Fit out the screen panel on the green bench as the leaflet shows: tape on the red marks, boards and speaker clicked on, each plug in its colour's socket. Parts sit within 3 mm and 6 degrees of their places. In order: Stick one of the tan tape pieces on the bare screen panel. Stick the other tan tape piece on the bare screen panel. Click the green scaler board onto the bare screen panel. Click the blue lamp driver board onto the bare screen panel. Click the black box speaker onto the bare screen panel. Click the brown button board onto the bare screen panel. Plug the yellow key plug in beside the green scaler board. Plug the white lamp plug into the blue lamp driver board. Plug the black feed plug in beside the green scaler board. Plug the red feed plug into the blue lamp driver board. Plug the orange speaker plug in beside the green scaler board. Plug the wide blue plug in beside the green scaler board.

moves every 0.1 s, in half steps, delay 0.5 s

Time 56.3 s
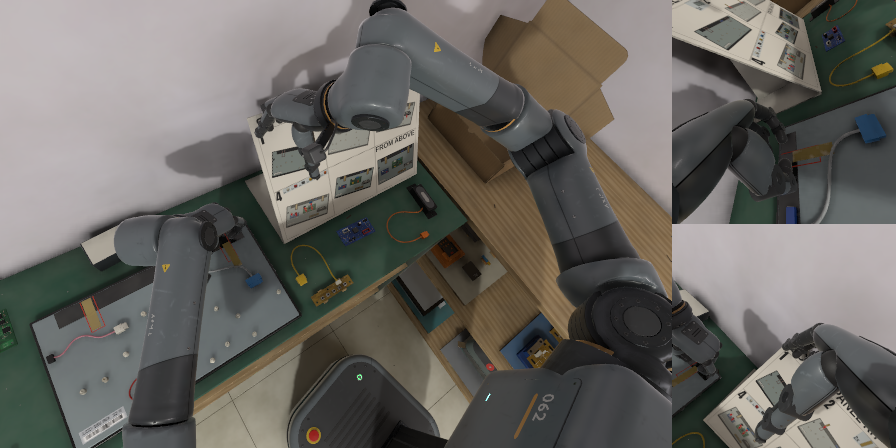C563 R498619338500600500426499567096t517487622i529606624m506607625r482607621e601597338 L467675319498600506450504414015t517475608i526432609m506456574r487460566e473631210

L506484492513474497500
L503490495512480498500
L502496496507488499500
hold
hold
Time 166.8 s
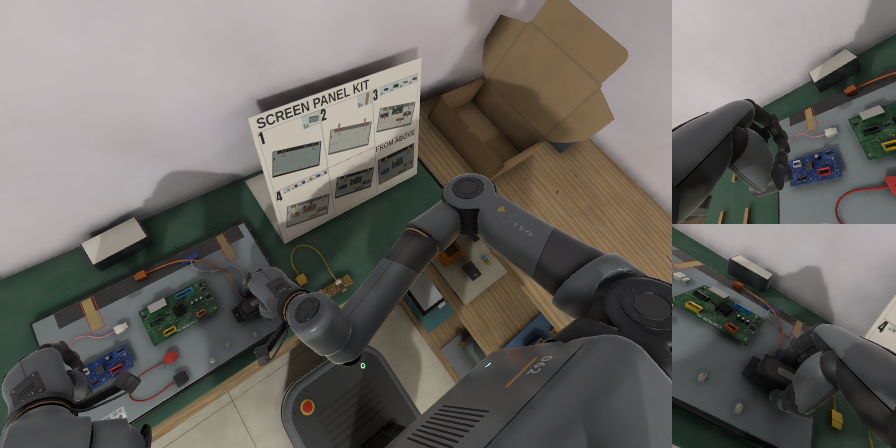C563 R489679288483598495445495583026t516525623i525567624m506568623r486543556e583628326 L424663255497600503577504437000t517461607i524450608m506456568r487459561e473614151

hold
R501500502 L501500502
Rt502515496i499492498m500494498
Rt501505499i500497499m500498499
Rt500499500i500501500m500501500
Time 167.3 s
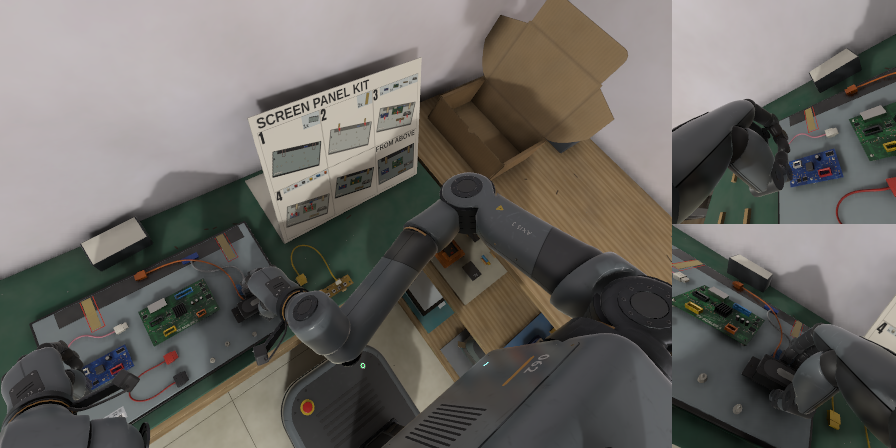C563 R489678288485599494445496583027t516524623i525567624m506568624r486543556e583628327 L424663255498600503577504437000t517461607i524450608m506456568r487459561e473614151

Rt500499500i500501500m500501500 L500500497
Rt500498500i500502500m500502500
Rt500498500i500502500m500502500
Rt500495500i501506500m500505500r500499502
Rt501496500r500499505
Rm500504500r500499505
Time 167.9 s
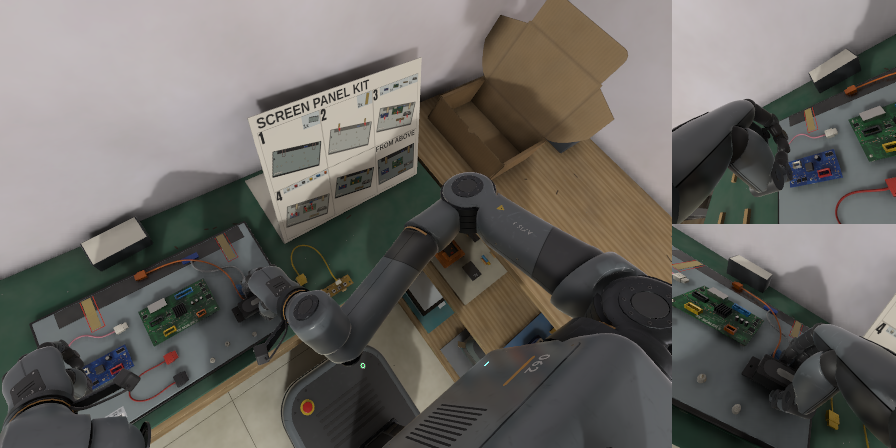C563 R489678288484599494445496583030t516523623i525568624m506569624r486543556e583628327 L424663256497600503577504437000t517461607i524450608m506456568r487459561e473614151

Rm500502501r500499505
R500498500i500501501r500499505
R500484500t500500501m500501501r500499505e497488505
R500468500i500501500
R499454498
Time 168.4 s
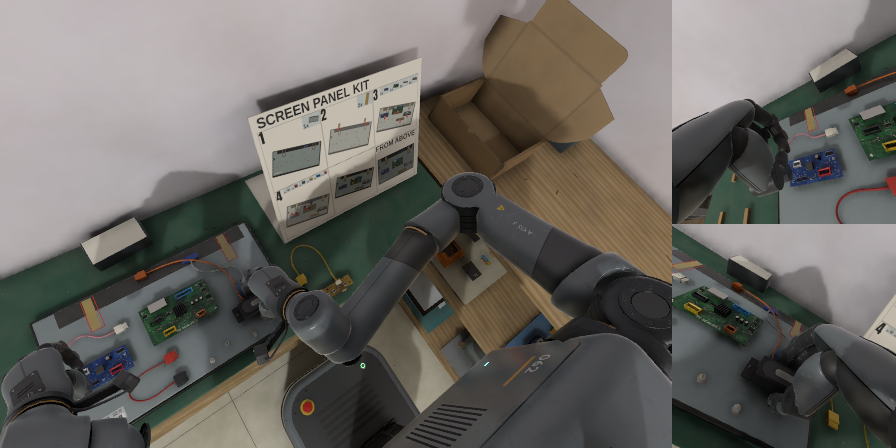C563 R489678288484599494445496583040t516518623i526574624m506574624r487542559e583628327 L424663255498600503577504437000t517461607i524450608m506456568r487459561e473614151

R502446499
R502452499
R500468500
R500484500
hold
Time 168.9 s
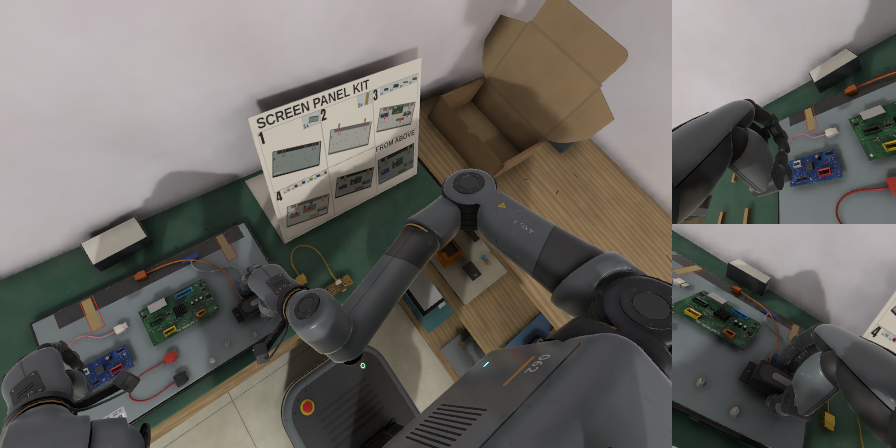C563 R489674288484599494445496583042t516518624i526576625m506576625r487541566e582625328 L424663255498600503577504437000t517461607i524450608m506456568r487459561e473614151

hold
R512496511e513492510 L515500508500510500500
R524490525501498502500e530484519 L531500515500522500500
R539484540 L545500522502530499500
R552480553503498500500 L552500527502534499500
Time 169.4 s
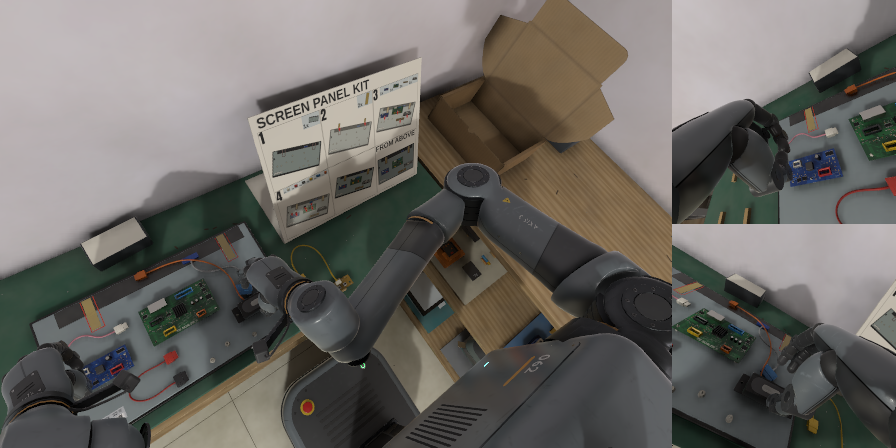C563 R489664288484599494445496583042t516518624i526576624m506576625r487541566e582623328 L424663255498600503577504437000t517461607i524450608m506456568r487459561e473614151

R563478562506496500500 L555498527502536499500
R568474568e597468528 L555500527502538499500
R571472571504498502500e605462521 L555500527502538499500
R571474571506496500500e607460512 L553500528502536499500
R571474571506496500500e608460500 L553500528502536499500
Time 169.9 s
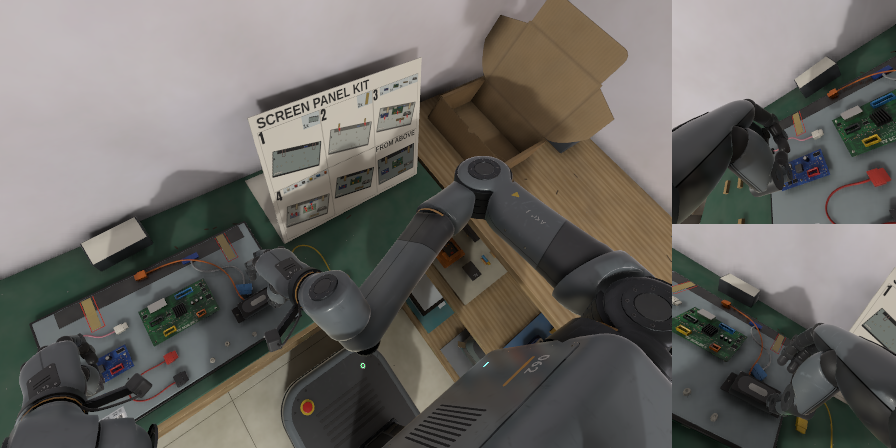C563 R495662295484599495444495583042t516518624i526576624m506576625r487541566e592620334 L431663259499600504565504425000t517461607i524450608m506456568r487459561e472612151

R568474568503496500500e609452492 L552500527502536499500
R555478556503498500500e588466486 L544500521502530499500
R539484540503498500500e563524475 L531500515502522499500
R531486534503498500500e552592459 L527500514500518500500
R535488536503498500500e546620443 L527500514500520500500
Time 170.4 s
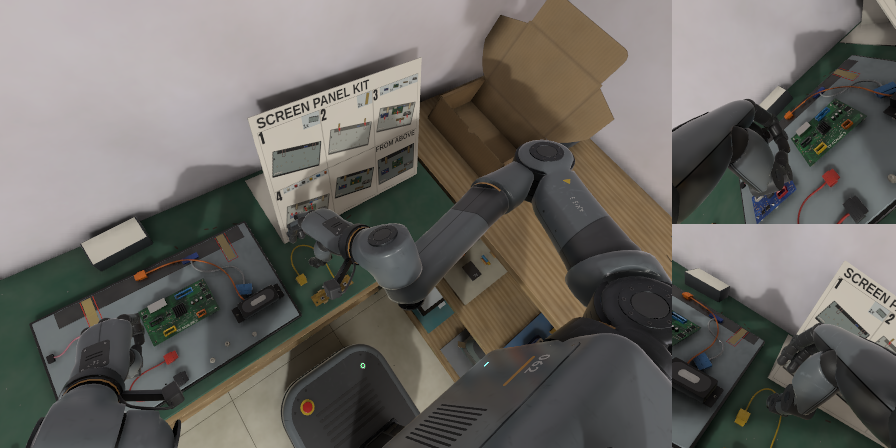C563 R514655314483598499441490580042t516518624i526576624m506576625r487541566e621610338 L446664267501600505535504406000t517461607i524450608m506456568r487459561e469607153

R547484549503498500500e543626427 L537500519502526499500
R558480559506498500500e538608421 L544500523502530499500
R568478568e536582422 L549500527502534499500
R571476571506498500500e547530444 L553500528502536499500
R572474573506498500500e560486465 L553500528502536499500
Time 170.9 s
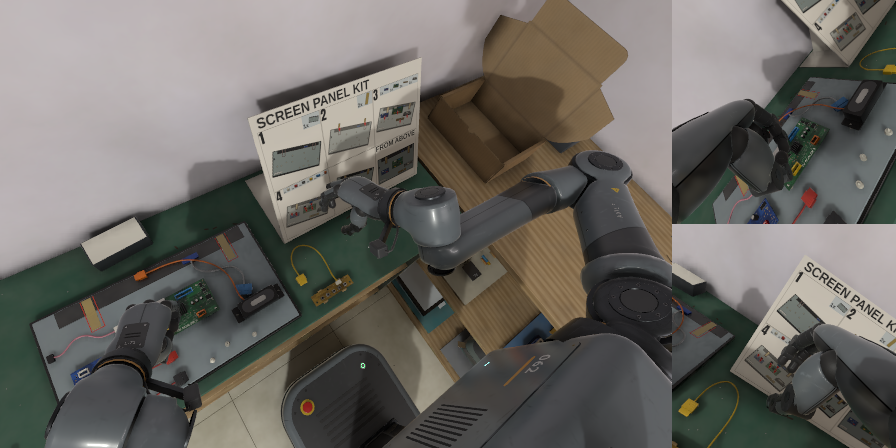C563 R527649327482598501439488578042t516518624i526576624m506576625r487541566e640621329 L456664272502600505511505401000t517461607i524450608m506456568r487459561e465602157

R571472571506498500500e556470473 L553500528502536499500
R568472571504496502500e549470474 L555500527502538499500
R565474568504496502500 L555500527502538499500
R560476562506498500500 L555500527502538499500
R551480554 L552500527500536500500
